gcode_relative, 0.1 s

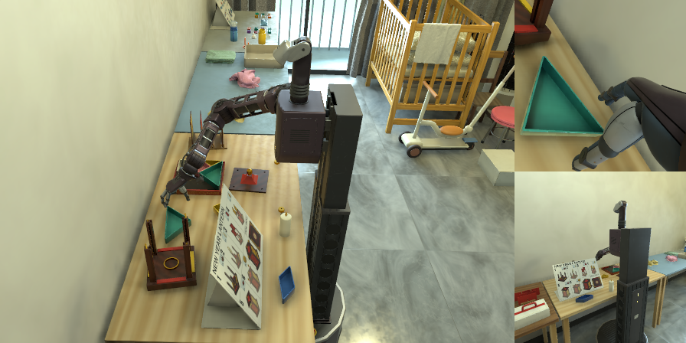R 513 5 89, 0 0 -100, 92 39 0, 81, tips 13 -9 104, 20 85 106, 5 87 105, -8 34 55, -18 33 50. Base. Camera 184 1334 1226, 0 -81 -59, -100 -2 2

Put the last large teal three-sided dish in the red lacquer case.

G91 G1 X1.7 Y9.9 Z-5.8 A0.0 B-0.2 C1.7 S80.6
